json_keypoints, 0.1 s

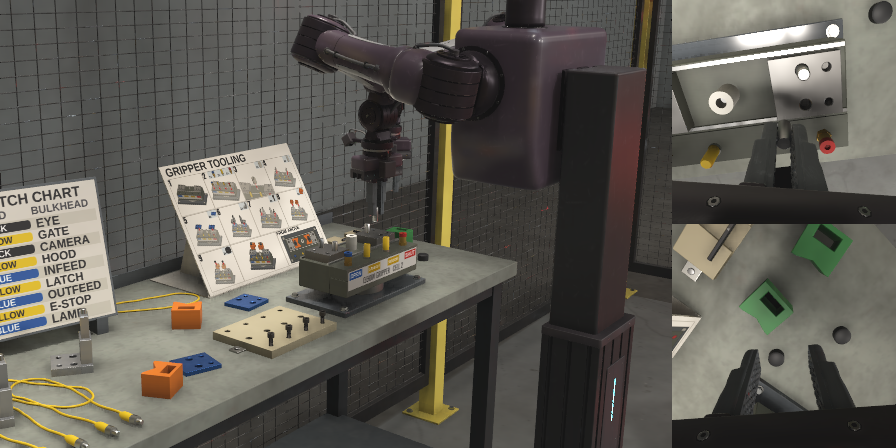R 551 -292 161, 0 0 -100, -70 -71 0, 38. L 427 -78 165, -1 1 -100, -23 -97 0, 10. Base. Camera -737 1559 657, 59 -76 -25, -79 -62 1
{"right": {"points": [550.8, -292.3, 280.5, 571.0, -271.3, 160.5, 530.0, -312.7, 160.5]}, "left": {"points": [427.5, -78.9, 284.8, 423.3, -93.1, 164.8, 430.2, -63.4, 164.9]}, "base": [0.0, 0.0, 0.000]}

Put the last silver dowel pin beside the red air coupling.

{"right": {"points": [550.7, -292.4, 280.5, 570.9, -271.5, 160.5, 529.9, -312.8, 160.5]}, "left": {"points": [429.2, -99.0, 267.0, 426.4, -108.8, 147.0, 431.3, -89.5, 147.0]}, "base": [-0.2, 0.0, 0.000]}
